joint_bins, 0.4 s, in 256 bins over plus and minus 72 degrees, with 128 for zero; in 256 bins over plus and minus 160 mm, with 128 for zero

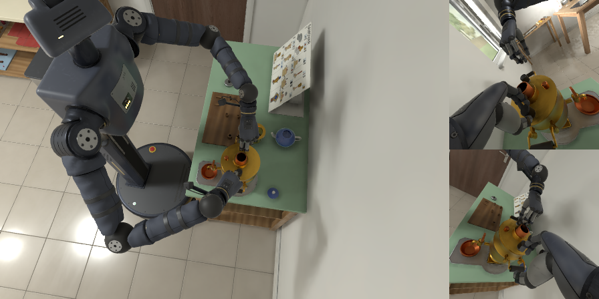R joints 31 44 -28 102 82 -72 -39, 507 -181 290, 5 13 -99, 34 93 14, 42, tips 15 18 124, 24 74 125, 6 75 125, -10 40 66, -21 39 60. L joints 58 32 -71 89 87 -49 -32, 537 13 255, 3 -16 -99, -23 96 -16, 19, tips 15 -30 124, 24 -64 125, 6 -64 125, -10 -43 56, -22 -42 51. Torso joints 826. Base. Camera 542 -484 1313, -7 40 -92, 98 19 1

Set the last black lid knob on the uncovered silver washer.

141 110 119 108 132 123 110 87 128 131 127 128 124 128 128 126 127 128 128 127 128 128 127 128 128 128 128 128 128 128 11 128 128 128 128 128 128 128 128 128 128 128 128 128 128 128 128 128 128 128
